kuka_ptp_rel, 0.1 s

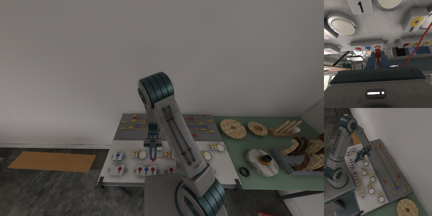R joints -33 40 -10 124 29 59 3, 282 179 96, -67 6 -74, -8 -100 0, 16. Torso joints 569. Base. Camera 6 144 785, 72 -5 -69, -7 -100 0

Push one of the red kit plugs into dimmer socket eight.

PTP_REL {A1 -0.25, A2 -0.16, A3 0.45, A4 1.22, A5 0.57, A6 -1.11, A7 -0.17}
GRIP(0.0)
